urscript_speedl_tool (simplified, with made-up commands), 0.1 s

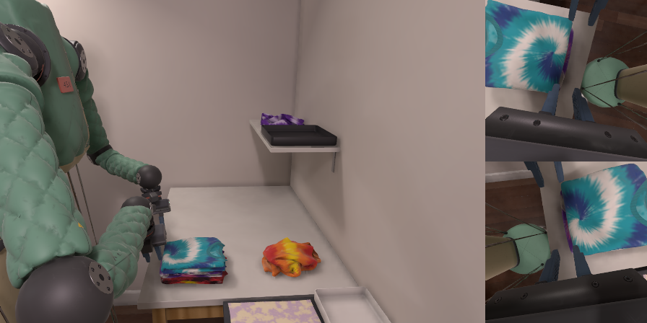R -270 594 970, 8 91 40, 98 -15 15, 26. L -291 593 1113, 18 92 -35, -98 14 -14, 26. Base. Camera 1472, 1 27 96, 100 -2 0

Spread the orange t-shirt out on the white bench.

right: speedl(in_tool([0.020, 0.009, -0.050, 0.00, 0.00, 0.00]), a=5)
right: rq_move(195)
left: speedl(in_tool([0.021, -0.008, -0.053, 0.00, 0.00, 0.00]), a=5)
left: rq_move(194)
set_base([0.000, 0.000, 0.00])
